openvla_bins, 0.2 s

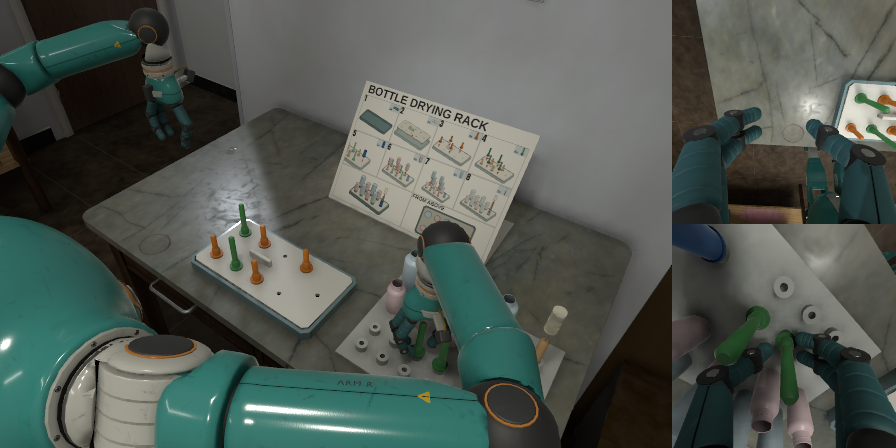R 149 208 827, -2 75 66, -99 8 -13, 24, tips 0 -21 145, 12 20 146, -12 21 146. L -357 -194 1045, -2 75 66, 81 40 -43, 49, tips 0 33 145, 12 -33 146, -12 -33 147. Base. Camera 1508, 1 -75 -66

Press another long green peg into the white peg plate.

128 132 132 128 128 128 35 128 130 128 128 126 128 128 127 128 128 128 128 128 128 128 100 128 128 128 128 128 128 128 128 128 128 128 128
